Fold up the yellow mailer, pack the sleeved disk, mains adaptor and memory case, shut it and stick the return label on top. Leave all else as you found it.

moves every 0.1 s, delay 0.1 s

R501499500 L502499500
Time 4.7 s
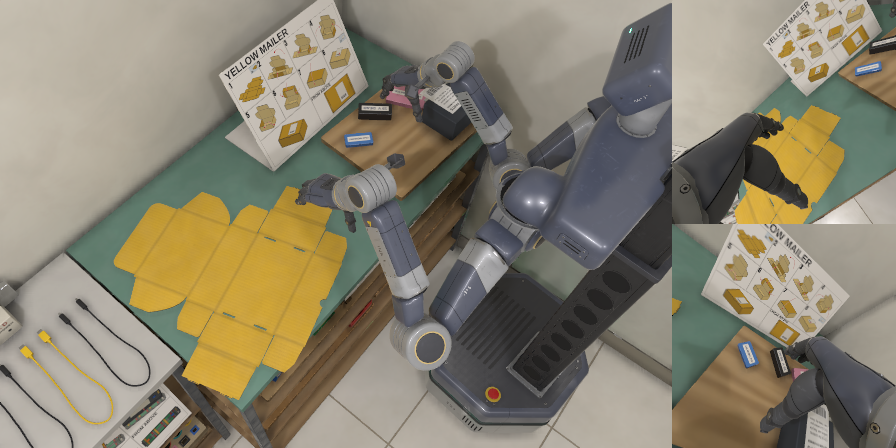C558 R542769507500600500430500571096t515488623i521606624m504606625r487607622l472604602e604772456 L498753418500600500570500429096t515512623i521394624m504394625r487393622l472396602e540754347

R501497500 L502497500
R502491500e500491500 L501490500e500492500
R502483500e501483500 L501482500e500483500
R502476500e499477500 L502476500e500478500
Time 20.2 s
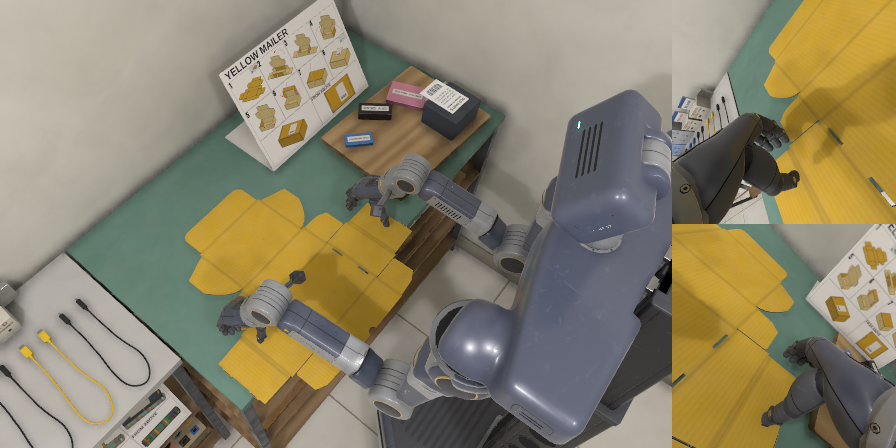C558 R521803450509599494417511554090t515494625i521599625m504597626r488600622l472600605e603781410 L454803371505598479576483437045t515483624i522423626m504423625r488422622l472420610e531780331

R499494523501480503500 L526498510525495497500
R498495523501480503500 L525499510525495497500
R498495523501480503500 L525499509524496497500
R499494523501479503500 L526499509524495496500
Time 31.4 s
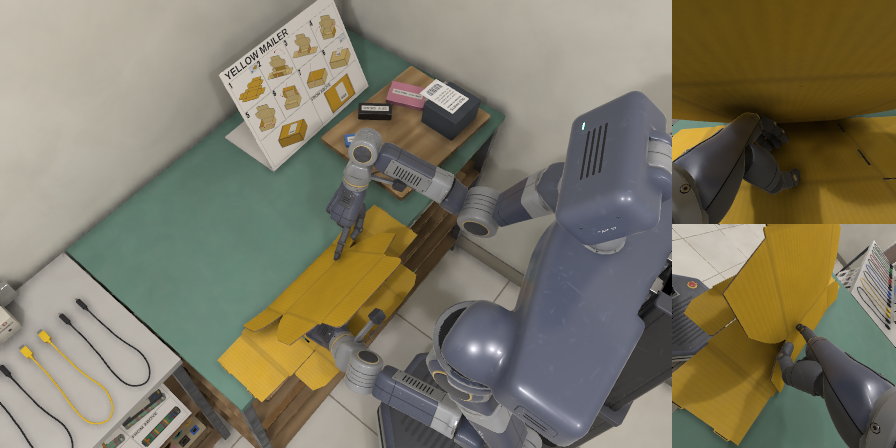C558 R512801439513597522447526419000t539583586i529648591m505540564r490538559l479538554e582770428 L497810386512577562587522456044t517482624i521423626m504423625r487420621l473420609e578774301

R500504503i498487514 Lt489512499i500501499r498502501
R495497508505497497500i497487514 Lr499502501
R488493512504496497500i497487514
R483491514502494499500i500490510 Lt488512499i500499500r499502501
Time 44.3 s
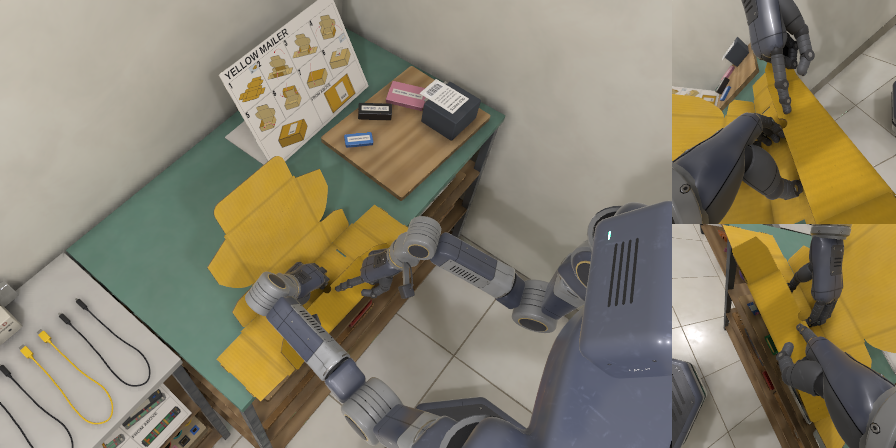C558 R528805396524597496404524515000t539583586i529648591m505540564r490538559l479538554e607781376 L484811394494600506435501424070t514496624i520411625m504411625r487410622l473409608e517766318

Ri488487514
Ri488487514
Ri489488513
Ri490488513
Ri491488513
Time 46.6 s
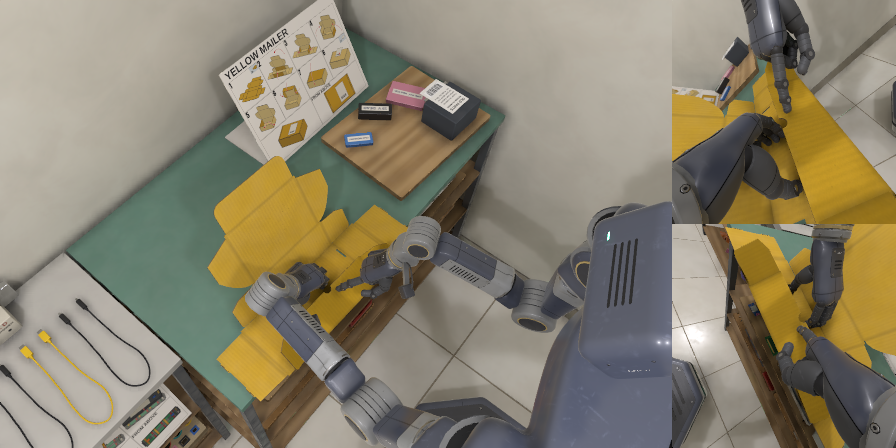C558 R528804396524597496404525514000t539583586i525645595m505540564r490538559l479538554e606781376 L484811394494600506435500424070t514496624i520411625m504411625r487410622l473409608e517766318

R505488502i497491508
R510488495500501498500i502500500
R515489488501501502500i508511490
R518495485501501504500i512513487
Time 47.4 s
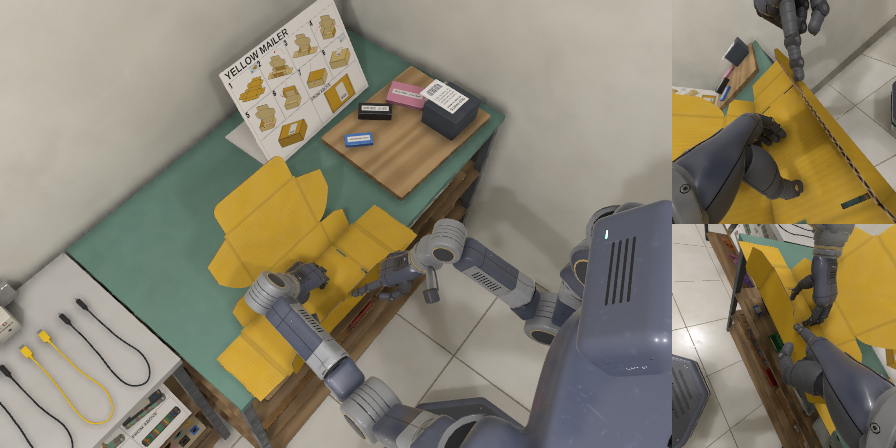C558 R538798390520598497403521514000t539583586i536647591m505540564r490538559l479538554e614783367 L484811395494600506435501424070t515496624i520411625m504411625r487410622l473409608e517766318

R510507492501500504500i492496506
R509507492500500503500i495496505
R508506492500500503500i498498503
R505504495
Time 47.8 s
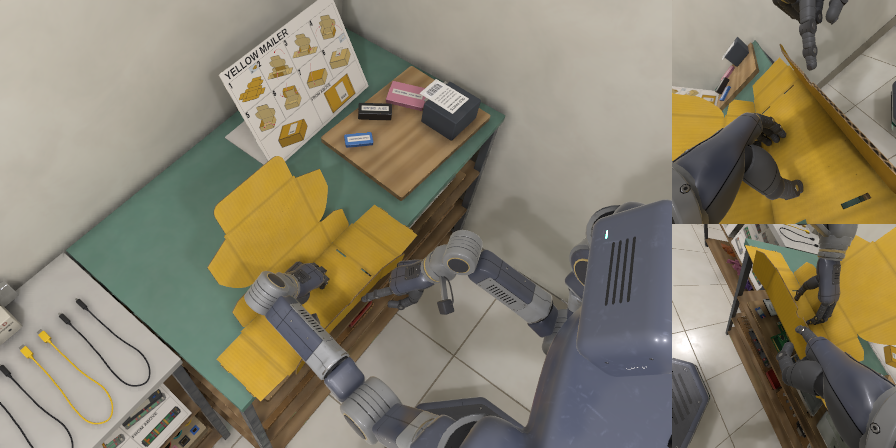C558 R542800386515599498402515514000t539583586i527644595m505540564r490538559l479538554e621782357 L484811395494600506435501424070t515496624i520411625m504411625r487410622l473409608e517766318

hold
hold
hold
hold
R492495510499500496500
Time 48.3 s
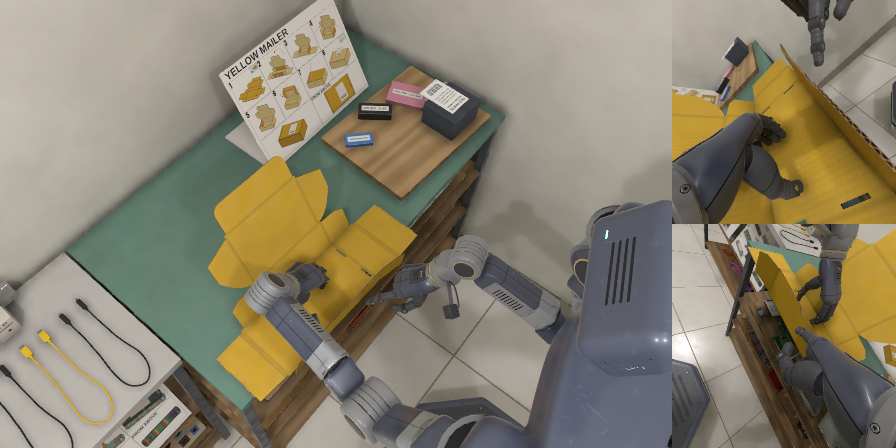C558 R544801385513599498402514514000t539583586i527644597m505540564r490538559l479538554e623781354 L484811395494600506435501424070t515496624i520411625m504411625r487410622l473409608e517766318

R484490520499500492500
R478490526499500489500
R477493527498500487500
R479499525498501487500i498501499
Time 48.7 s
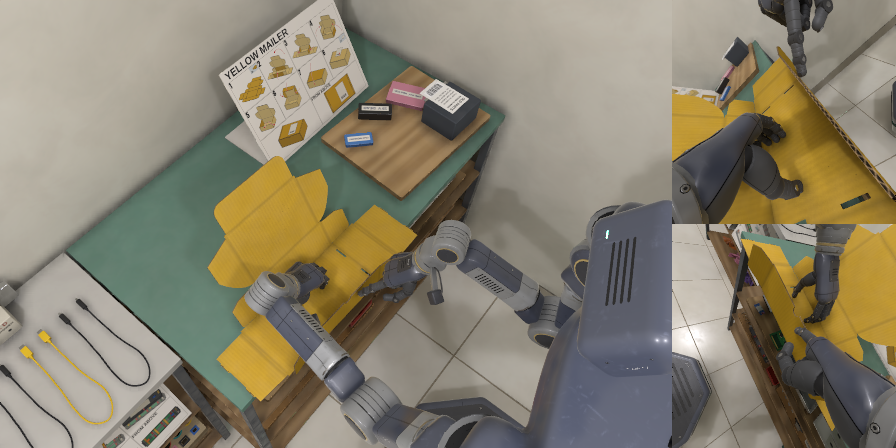C558 R538798392524597497404524514000t539583586i528643597m505540564r490538559l479538554e612783369 L484811395494600506435501424070t515496624i520411625m504411625r487410622l473409608e517766318

R481504521498501487500i496501498
R487509513499501490500i494501498
R492512507499501495500i492501498
R496513504499501497500i491500499
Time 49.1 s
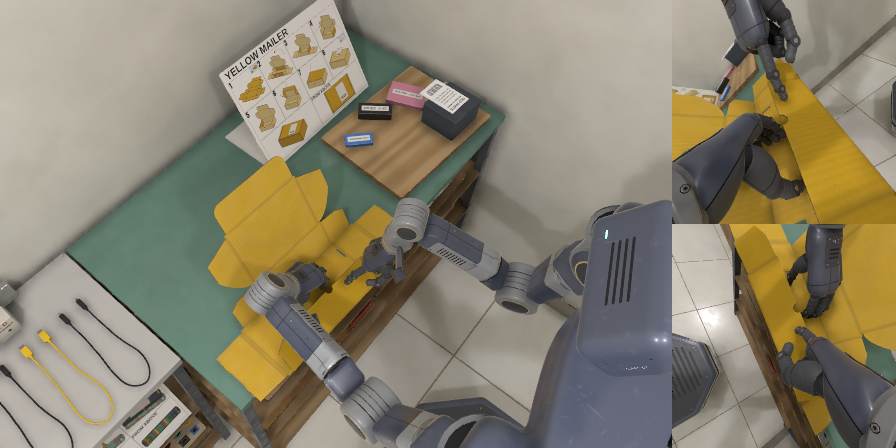C558 R531799400541591494410541513000t539583586i528644596m505540564r490538559l479538554e598778385 L484811395494600506435500424070t515496624i520411625m504411625r487410622l473409608e517766318

R497514504500501496500i492500500
R496516504500502493500i492500501
R496518504i492497504e494497508
R496518504i492498503
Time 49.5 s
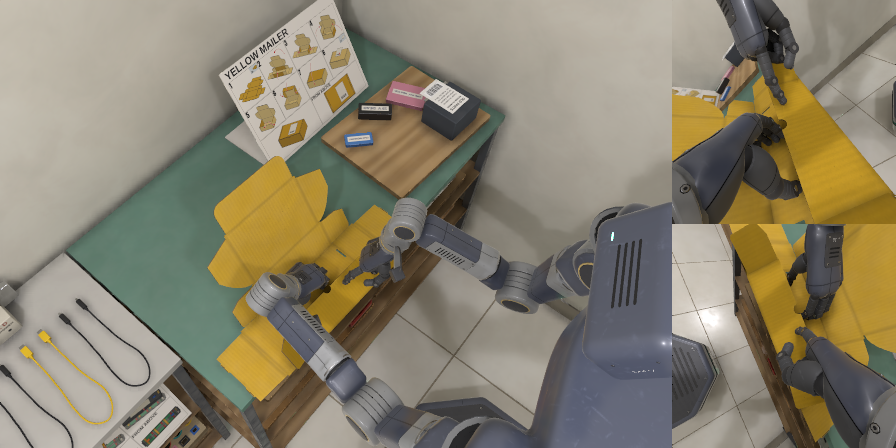C558 R530800401539592494409540511000t539583586i526642598m505540564r490538559l479538554e598778385 L485811394494600506435501424070t513496624i519411625m504411625r487410622l473409608e517766318

Ri493501498
R498517504499503488500i493504495
Ri493505493
Ri493506493
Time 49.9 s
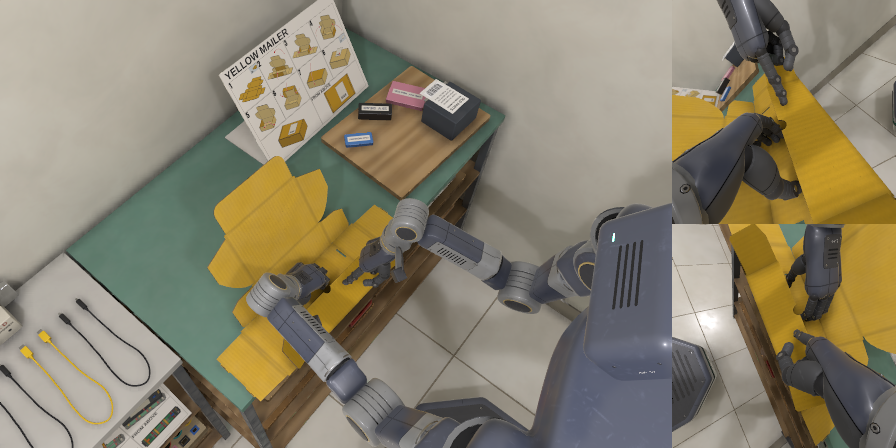C558 R530801401537593495408537511000t539583586i526640601m505540564r490538559l479538554e599778385 L485811394494600506435501424070t513496624i519411625m504411625r487410622l473409608e517766318

Ri493506493
Ri493505493
Ri494505493
hold
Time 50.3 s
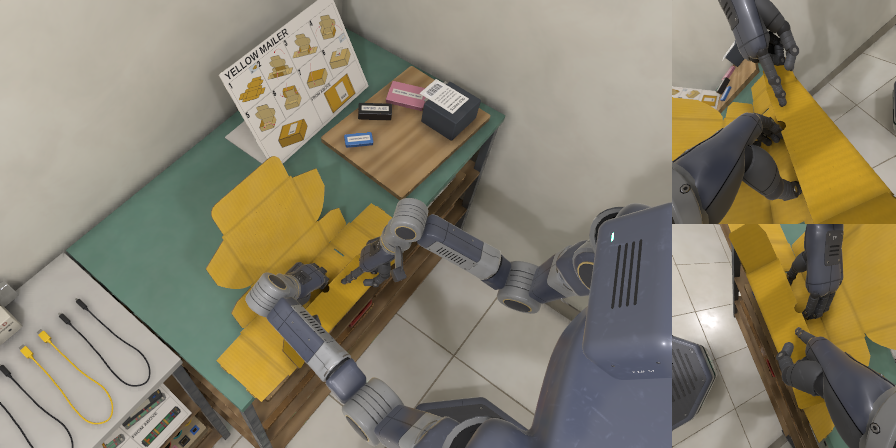C558 R530801401538593495408538511000t539583586i526644597m505540564r490538559l479538554e599778385 L484811394494600506435501424071t513497624i519411625m504411625r487410622l473409608e517766318

Ri495505493
Ri496505493
Ri497505493
hold
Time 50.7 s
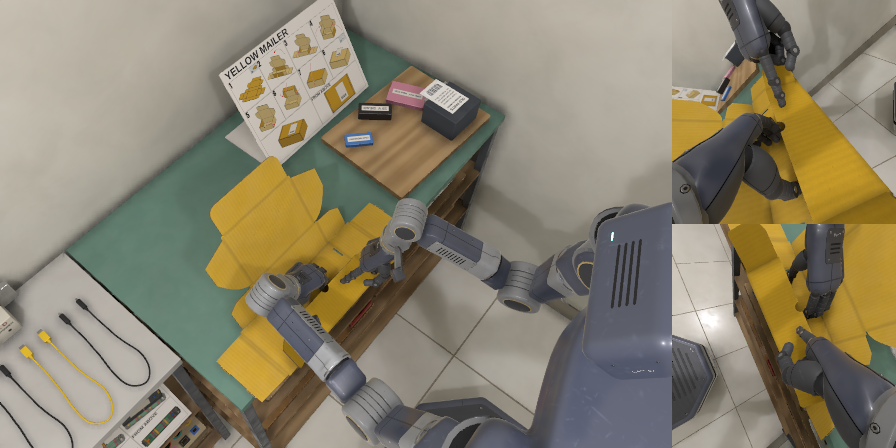C558 R530801402538592495408539511000t539583586i526646594m505540564r490538559l479538554e599778385 L484811394494600507435501424071t512497624i519412625m504411625r487410622l473409608e517766318

Ri499504493
hold
Ri500501497
Ri499497504
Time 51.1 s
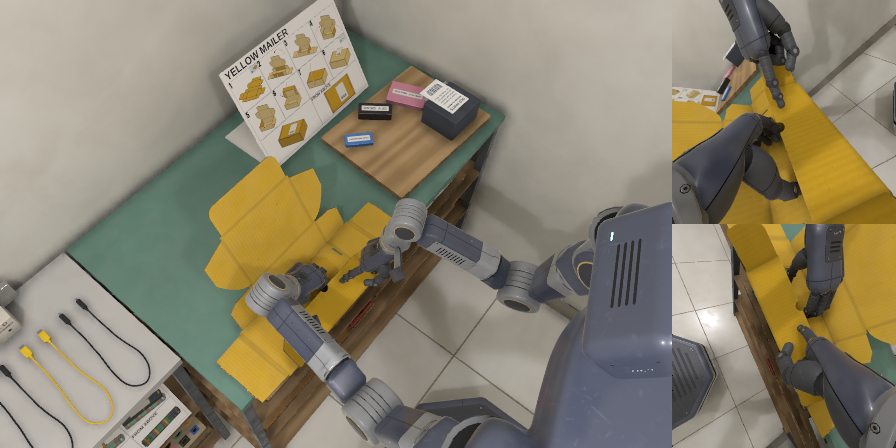C558 R530802402539592494409539512000t539583586i527647591m505540564r490538559l479538554e599778385 L484811394494600507435501424071t512498624i519412625m504411625r487410622l473409608e517766318

Ri499493509
Ri498494508
Ri497495507
Ri496495507
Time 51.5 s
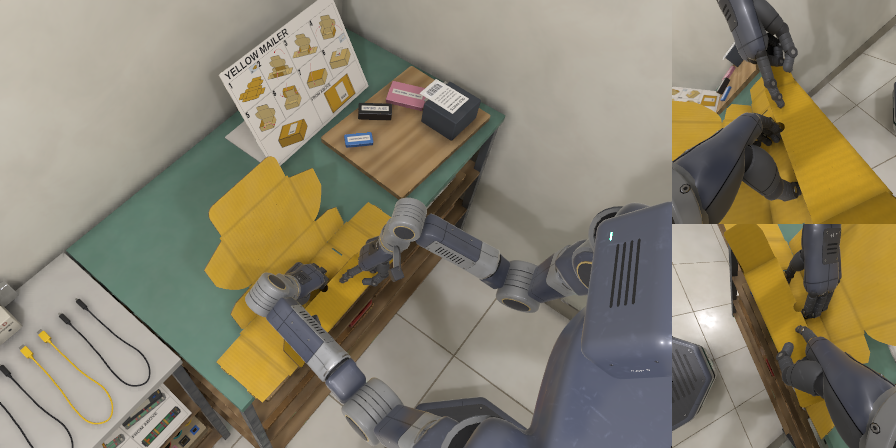C558 R529801402538592494408538513000t539583586i528645595m505540564r490538559l479538554e599778386 L484811394494600507435501424071t512498624i519411625m504411625r487410622l473409608e517766318

Ri495494507
Ri494493507
Ri494498503
Ri494499501
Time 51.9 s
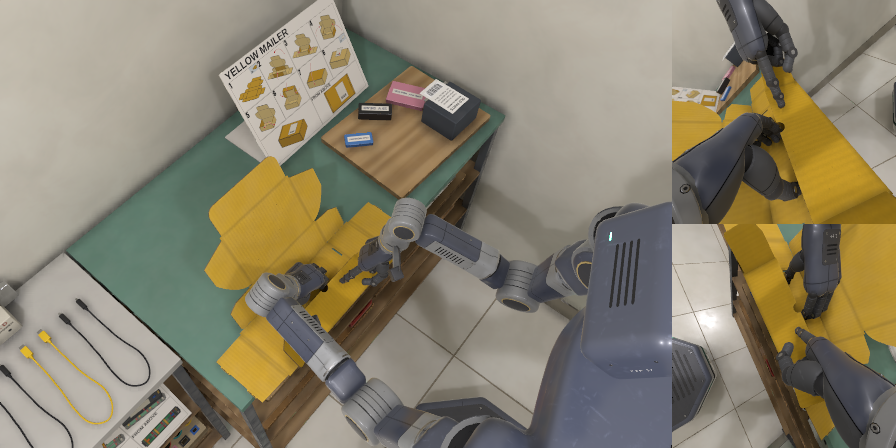C558 R529801402538593494408538512000t539583586i527644597m505540564r490538559l479538554e599778386 L484811394494600507435501424071t512498624i519411625m504411625r487410622l473409608e517766318

Ri495500499
Ri496502496
Ri497502496
Ri497499500
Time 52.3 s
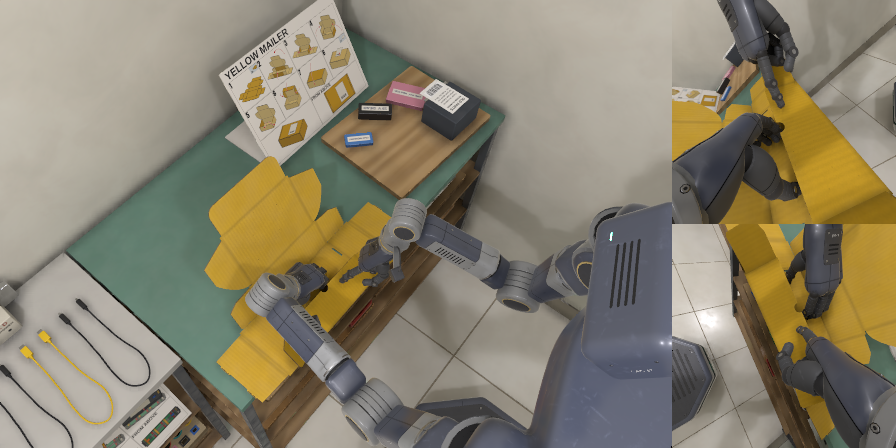C558 R529801402538592495408538512000t539583586i526646594m505540564r490538559l479538554e599778385 L484811394494600507435501424071t512498624i519411625m504411625r487410622l473409608e517766318

Ri497497504
Ri498495507
hold
Ri499495507
R499513500
R501509499499502491500i498494508
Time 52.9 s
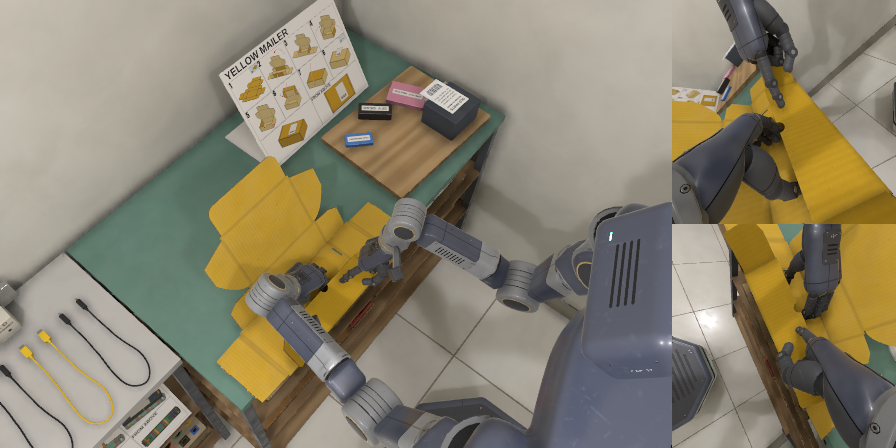C558 R529801402538592494408538512000t539583586i527645596m505540564r490538559l479538554e599778386 L484811394494600507435501424071t512498624i519411625m504411625r487410622l473409608e517766318

R503505498499502492500i497493508
R504499497500501494500i497498502
R506495496500501496500i498504494
R509492494500501499500i498505493
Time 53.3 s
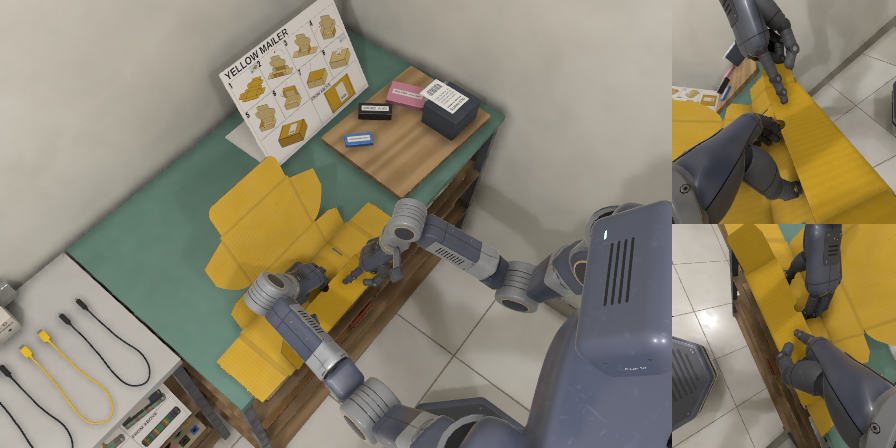C558 R530800401539592494409539513000t539583586i526641600m505540564r490538559l479538554e599778385 L484811395494600506435501424071t513497624i520411625m504411625r487410622l473409608e517766318

R512490492501500503500
R514493490501500506500i499505493
R515498488501500508500i501505493
R515501488501501508500i503505493
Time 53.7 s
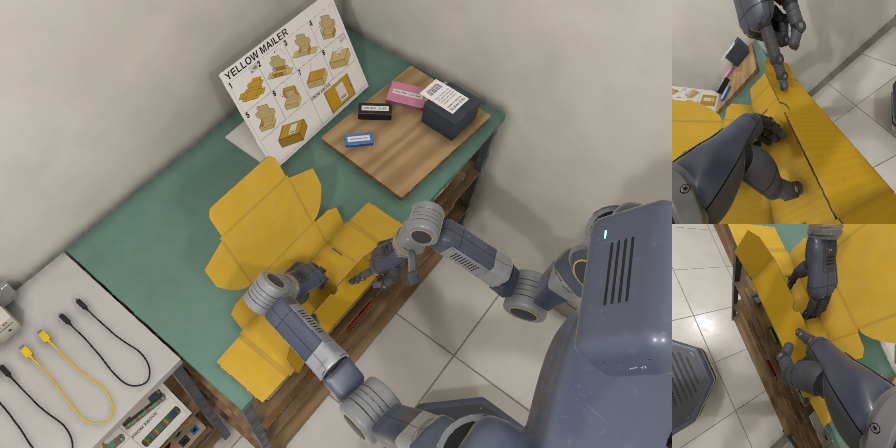C558 R535797397532595495406532514000t539583586i525644596m505540564r490538559l479538554e603780381 L484811395494600506435501424071t514498624i520411625m504411625r487410622l473409608e517766318

R514502488501500507500i504505493
R512504490501500506500i503505493
R511505491501500505500i500500499
R510505491501500505500i499497504
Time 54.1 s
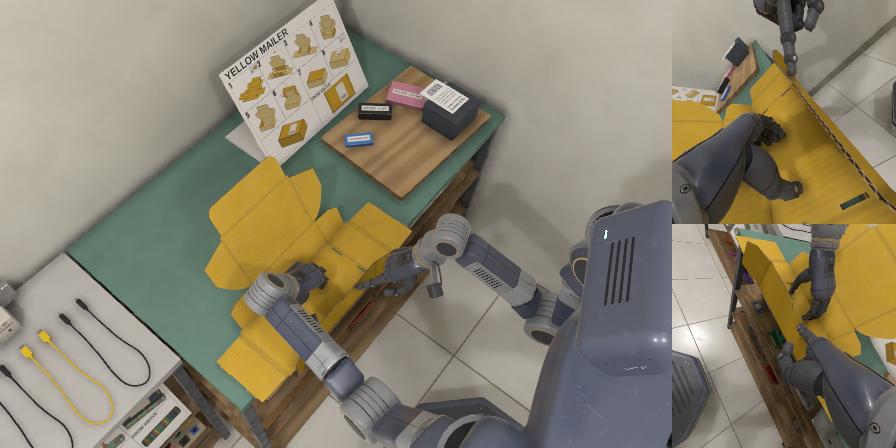C558 R541798392521598497403522515000t539583586i529649589m505540564r490538559l479538554e613783368 L484811395494600506435501424071t513498624i520411625m504411625r487410622l473409608e517766318

R510505492501500505500i498497504
R510506491501500504500
R509507492501500503500
R506504496500500502500
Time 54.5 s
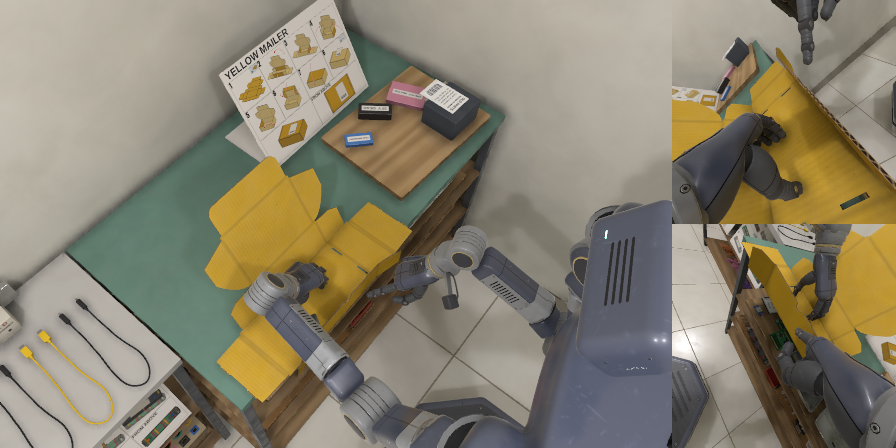C558 R545800389515599498402515515000t539583586i527643597m505540564r490538559l479538554e620782357 L484811395494600506435501424071t513498624i520411625m504411625r487410622l473409608e517766318

hold
R500501500
hold
R502500502500499501500
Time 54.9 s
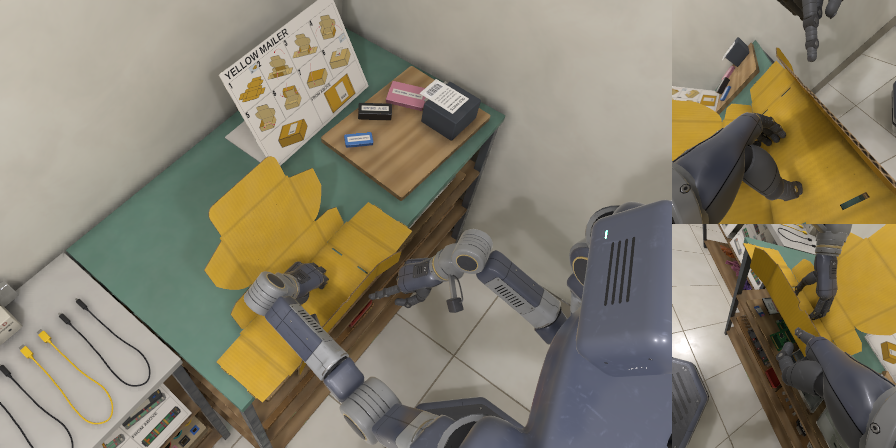C558 R546801388513599498402514515000t539583586i526643598m505540564r490538559l479538554e623782353 L484811395494600506435501424071t513498624i520411625m504411625r487410622l473409608e517766318

R511499513501496505500
R521497525501493509500
R523491534501490506500
R518484539501488501500
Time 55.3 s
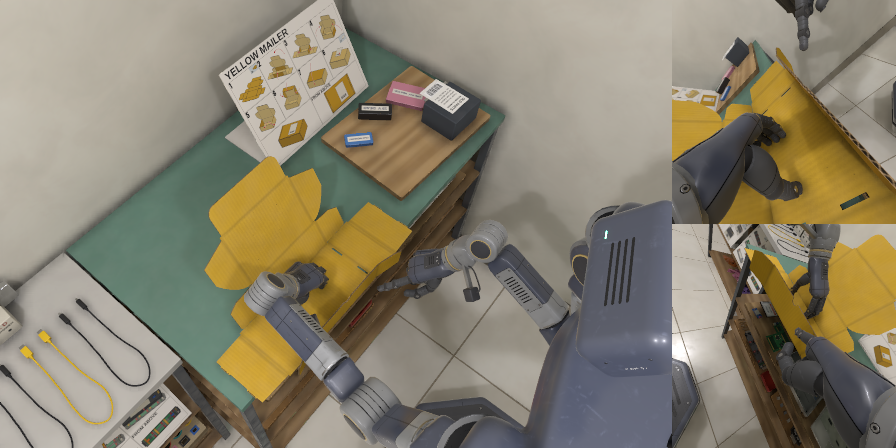C558 R552800395505600499400505507000t539583586i526643598m505540564r490538559l479538554e623781348 L484811395494600506435501424071t513498624i520411625m504411625r487410622l473409608e517766318

R512478542500487496500
R508477544500487493500
R502483546500489493500
R495491548500491494500
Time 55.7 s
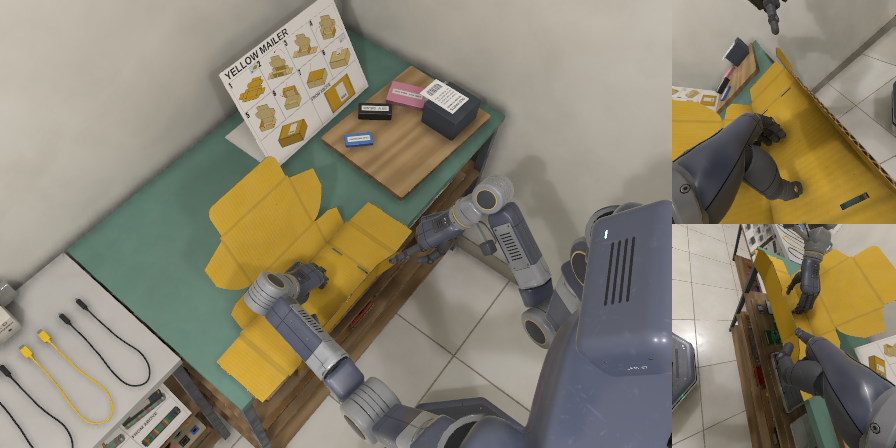C558 R557791414511599502401511488000t539583586i526643598m505540564r490538559l479538554e613783367 L484811395494600506435501424071t513498624i520411625m504411625r487410622l473409608e517766318

R489498549500493496500
R485503550501494498500
R483505550501495499500
R482506549501495499500
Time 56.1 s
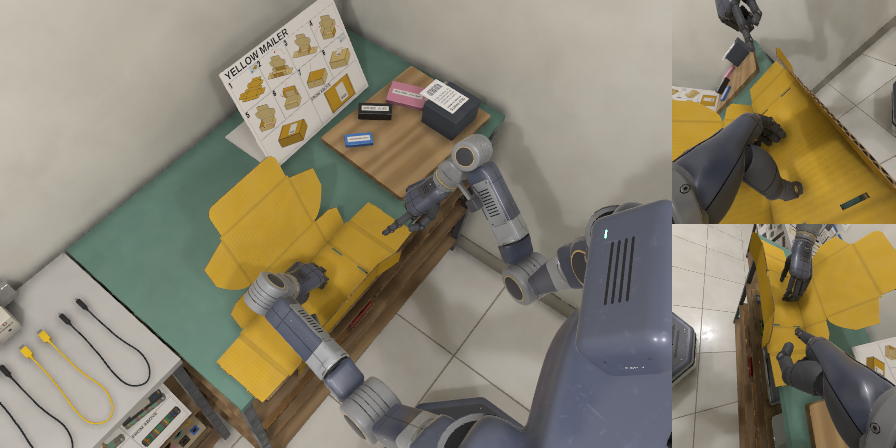C558 R552790436516599503404516477000t539583586i526643598m505540564r490538559l479538554e605778390 L484811395494600506435501424072t513498624i520411625m504411625r487410622l473409608e517766318

R481508545501496500500e490479535
R479511540501496500500
R476516531501496501500
R473520523501497501500
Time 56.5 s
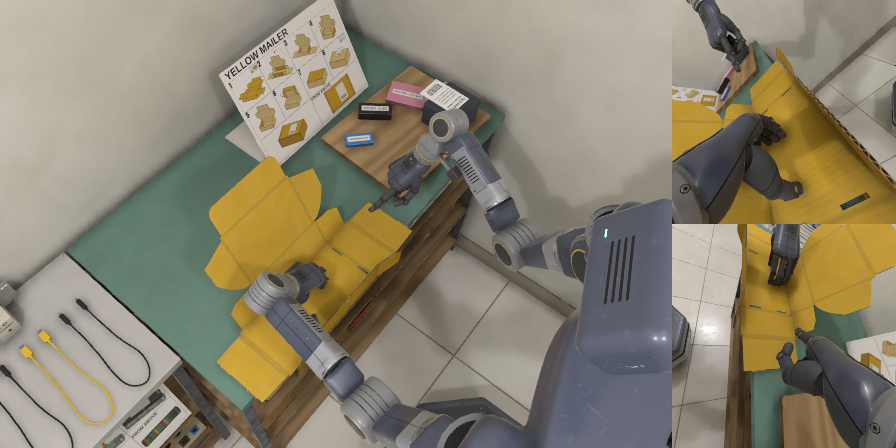C558 R544794455516599504406517471000t539583586i526643597m505540564r490538559l479538554e599768405 L484811395494600506435501424072t514498624i520411625m504411625r487410622l473409608e517766318

R471522519501497501500
R471523518501497502500
R472522515501498502500
R473520511501498502500
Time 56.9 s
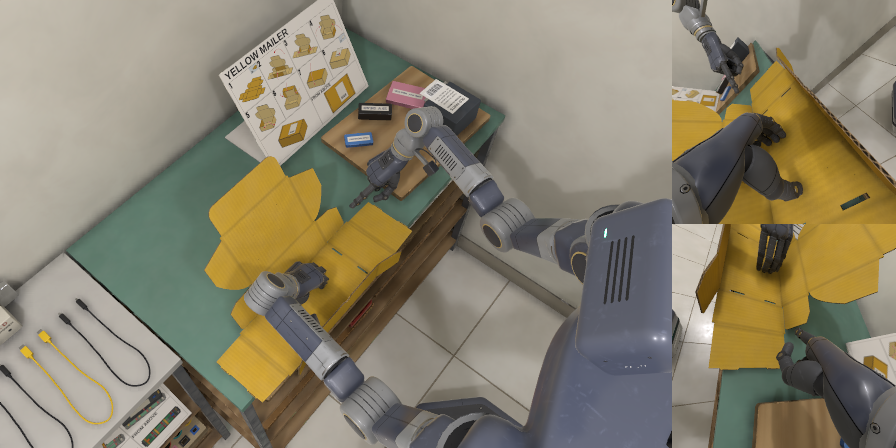C558 R532804464514599504407515467000t539583586i526643597m505540564r490538559l479538554e592760413 L484811395494600506435501424072t514498624i520412625m504411625r487410622l473409608e517766318

R474516502501497501500
R478512492501497501500
R486505484501498500500
R496499481501499499500
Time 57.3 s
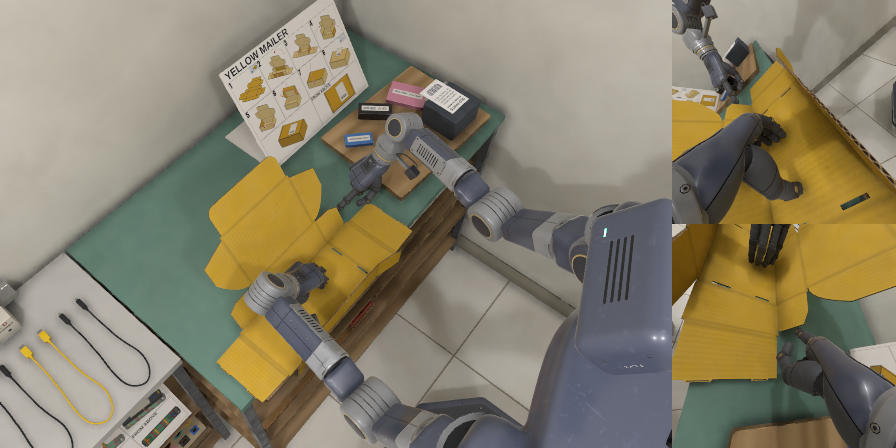C558 R522809464513599505408514463000t539583586i526644597m505540564r490538559l479538554e585754415 L484811395494600506435501424072t514498624i520412625m504411625r487410622l473409608e517766318

R505492481502501496500i501504495
R512488480502503493500i502505493
R514484476503506491500i503505493
R513483472504508489500i504504493
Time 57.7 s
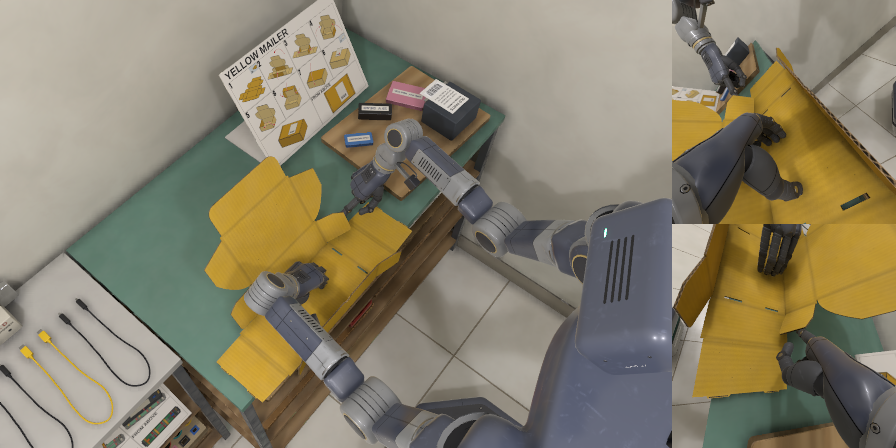C558 R525805456521598507408522466000t539583586i526646594m505540564r490538559l479538554e588761410 L484811395494600506435501424072t514498624i520412625m504411625r487410622l473409608e517766318

R509484468503510488500i504504493
R504485466502512489500i503504493
R498489464501514491500i502504493
R493494463501514494500i500504493
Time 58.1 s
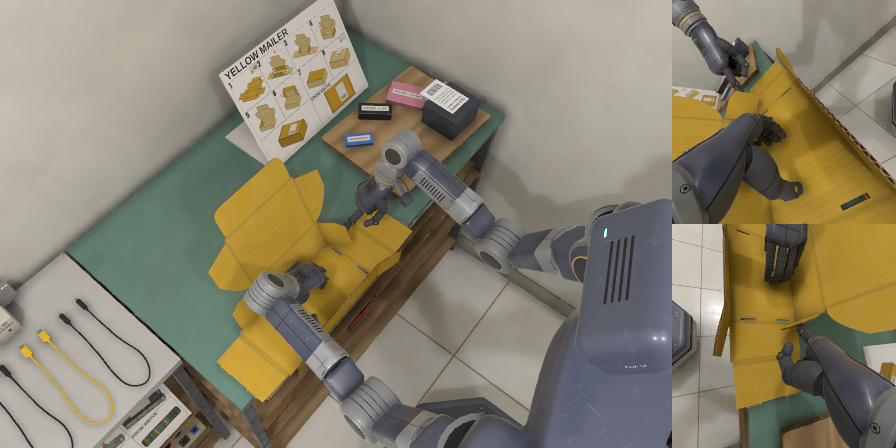C558 R529798442537593507409538484000t539583586i529649590m505540564r490538559l479538554e590767403 L484811395494600506435501424072t514498624i520412625m504411625r487410622l473409608e517766318

R487499463500514496500i499504494
R483503466499514498500i499503495
R480507473499511500500i499500499
R480509480500506500500i500495507
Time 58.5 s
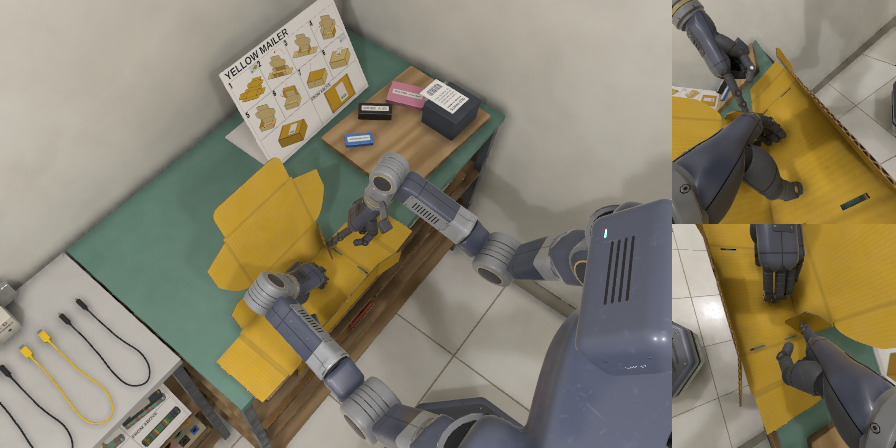C558 R523798426542591499409542503000t539583586i527652585m505540564r490538559l479538554e588770397 L484811395494600506435501424072t513498624i520412625m504411625r487410622l473409608e517766318

R488507489500503500500i501489515
R496502497i502488515
Ri502487513
Ri501490509
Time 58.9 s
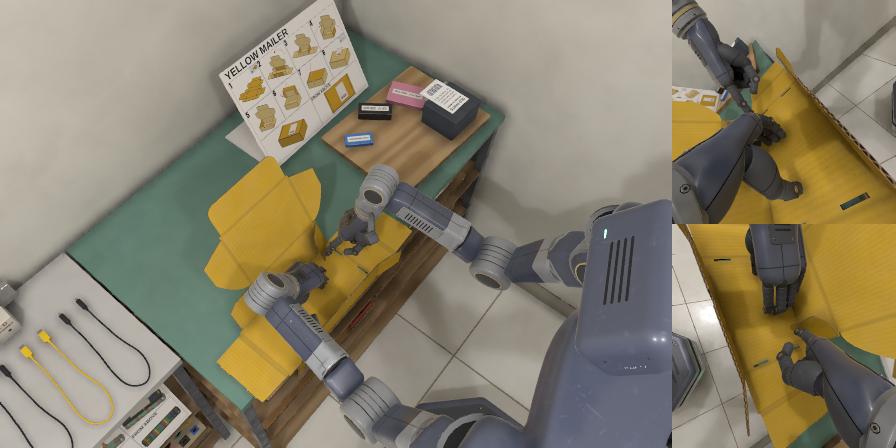C558 R519800422542591497410542507000t539583586i528639601m505540564r490538559l479538554e586770395 L484811395494600506435501424072t514498624i520411625m504411625r487410622l473409608e517766318

Ri499498502
Ri498509491
Ri496514486
Ri496513485
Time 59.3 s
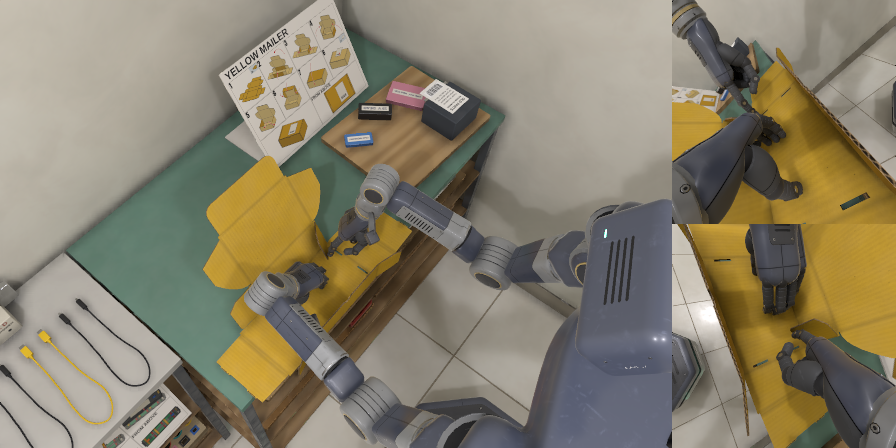C558 R519800422542591497410542507000t539583586i526638602m505540564r490538559l479538554e586770395 L484811395494600506435501424072t513498624i520411625m504411625r487410622l473409608e517766318

Ri497511484
Ri500507489
Ri504502497
Ri508494509
